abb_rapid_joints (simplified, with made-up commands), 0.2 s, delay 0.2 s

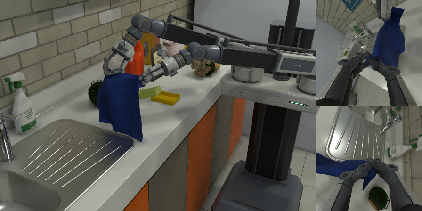R joints 31 111 269 0 -71 41, 736 -584 271, 55 -33 -77, 16 -86 48, 0, tips 0 0 143, 12 1 146, -12 12 147. L joints -42 102 267 -1 -35 45, 723 -424 263, 70 -60 -39, -66 -34 -67, 0, tips 0 5 146, 12 -5 147, -12 -5 147. Torso joints 622. Camera 1762 197 766, -79 -42 -45, -47 88 0
T_ROB_R: MoveAbsJ [31.2,111.1,268.5,0.3,-71.0,40.6], v10, fine, tool0;
T_ROB_R: g_MoveTo 0.0;
T_ROB_R: Set_thumb [0.0,0.0,143.3];
T_ROB_R: Set_index [11.5,0.6,145.9];
T_ROB_R: Set_middle [-11.5,12.0,146.8];
T_ROB_L: MoveAbsJ [-41.6,102.4,267.2,-1.1,-35.2,44.8], v10, fine, tool0;
T_ROB_L: g_MoveTo 0.0;
T_ROB_L: Set_thumb [0.0,4.5,146.1];
T_ROB_L: Set_index [11.5,-5.5,147.4];
T_ROB_L: Set_middle [-11.5,-4.8,147.1];
Set_torso [622.0];

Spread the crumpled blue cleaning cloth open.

T_ROB_R: MoveAbsJ [33.1,108.8,268.0,0.6,-81.1,38.6], v200, fine, tool0;
T_ROB_R: Set_thumb [0.0,9.3,138.1];
T_ROB_R: Set_index [11.5,-8.2,141.2];
T_ROB_R: Set_middle [-11.5,0.9,141.7];
T_ROB_L: MoveAbsJ [-43.4,102.1,264.8,-0.7,-48.5,46.4], v200, fine, tool0;
T_ROB_L: Set_thumb [0.0,-26.7,125.7];
T_ROB_L: Set_index [11.5,19.7,133.7];
T_ROB_L: Set_middle [-11.5,19.4,133.5];
